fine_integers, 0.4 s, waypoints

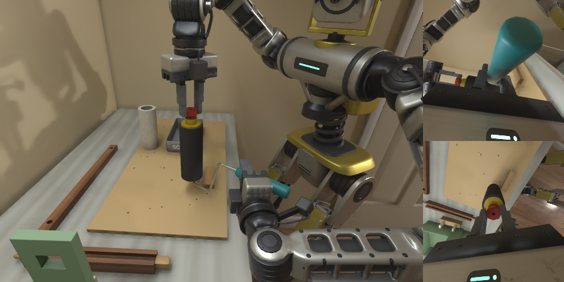R 459 11 252, 0 1 -100, -98 -20 0, 30. L 376 134 141, -34 -94 1, -1 0 -100, 25. Base. Camera 622 490 448, -37 -80 -48, -92 40 4
45915,1114,25218,-24320,19850,117,2958,37583,13403,14070,-3501,-20220,20334,2528,0,0,0

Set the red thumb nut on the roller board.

45849,1116,25225,-30360,8043,100,0,37581,13395,14142,-3566,-20176,20420,25,-21,0,-1
